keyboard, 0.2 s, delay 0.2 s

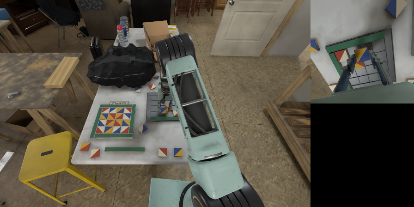R 65 737 571, 1 100 0, -100 1 0, 47. Base. Camera 800, 0 77 64, 100 0 0

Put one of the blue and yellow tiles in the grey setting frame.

> a1 x4
